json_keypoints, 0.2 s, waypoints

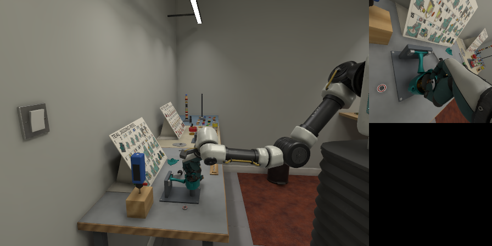R 570 -298 880, -13 -6 -99, 51 -86 -2, 4, tips 18 33 107, 19 59 107, 6 44 67, -10 42 59, -22 41 53. Base. Camera 686 526 1300, -10 -97 -21, -99 11 -2
{"arm": {"points": [584.7, -290.8, 999.2, 563.5, -287.3, 880.5, 575.9, -308.1, 880.2], "thumb": [18.0, 32.5, 106.8], "index": [18.6, 59.1, 107.5], "middle": [6.3, 44.3, 66.6], "ring": [-9.8, 41.7, 58.7], "little": [-21.8, 41.0, 53.3]}, "base": [0.0, 0.0, 0.000]}

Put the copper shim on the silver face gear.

{"arm": {"points": [584.2, -291.3, 999.0, 563.1, -286.6, 880.2, 576.2, -308.5, 879.8], "thumb": [18.0, 31.0, 106.8], "index": [19.0, 60.1, 107.6], "middle": [6.3, 43.8, 67.0], "ring": [-9.9, 41.1, 60.1], "little": [-21.4, 40.6, 53.8]}, "base": [-0.2, 0.4, 0.000]}
